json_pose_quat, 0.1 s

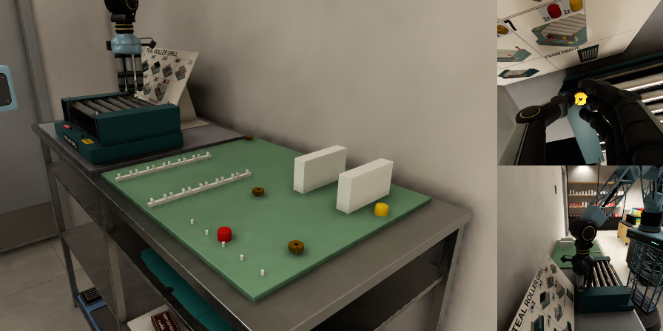R 758 208 167, 0 0 -100, -64 -77 0, 19, tips 0 -21 175, 30 12 176, 0 21 178, -30 10 176. Base. Camera -227 -853 384, 81 47 -36, 50 -86 0
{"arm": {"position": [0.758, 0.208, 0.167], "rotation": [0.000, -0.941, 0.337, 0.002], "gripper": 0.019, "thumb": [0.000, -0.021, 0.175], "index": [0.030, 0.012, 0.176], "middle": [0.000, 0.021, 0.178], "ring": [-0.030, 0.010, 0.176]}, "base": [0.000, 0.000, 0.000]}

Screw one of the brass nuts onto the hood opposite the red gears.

{"arm": {"position": [0.757, 0.208, 0.167], "rotation": [-0.002, -0.865, 0.502, 0.001], "gripper": 0.004, "thumb": [0.000, -0.014, 0.173], "index": [0.030, 0.013, 0.176], "middle": [0.000, 0.014, 0.176]}}
